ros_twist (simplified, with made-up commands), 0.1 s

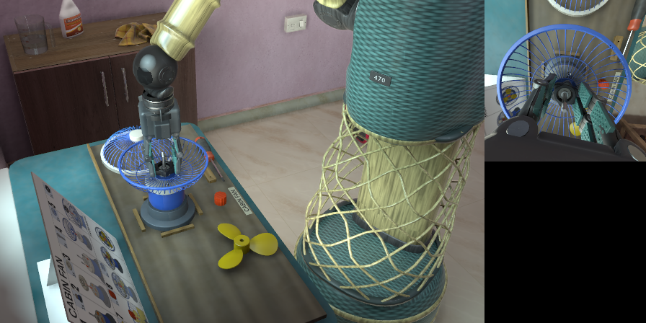R 777 -199 157, 0 0 -100, -83 56 0, 42. Camera 1383 552 864, -61 -53 -59, -66 75 2

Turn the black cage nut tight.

twist: {linear: {x: 0.000, y: 0.000, z: 0.000}, angular: {x: -0.01, y: -0.02, z: -2.13}}
gripper: {position: 0.032}
